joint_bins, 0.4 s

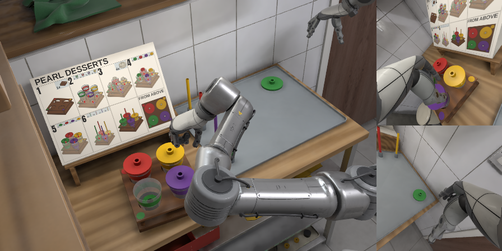R joints 74 68 -41 86 -97 80 -167, 675 -272 246, 0 0 -100, 94 34 0, 104, tips 9 -10 133, 25 112 135, 6 113 135, -11 113 131. L joints 94 92 -85 128 70 -97 113, 567 439 202, 2 2 -100, -53 -85 -3, 23, tips 14 -23 134, 17 -77 135, 7 -47 81, -11 -43 71. Torso joints 575. Base. Camera -228 864 1112, 64 -36 -68, -55 -83 -8

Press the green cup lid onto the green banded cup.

128 128 128 128 128 128 128 255 128 128 128 128 128 128 128 128 128 128 128 128 137 87 131 109 129 129 119 56 128 128 128 128 128 128 128 128 128 128 128 128 128 128 128 128
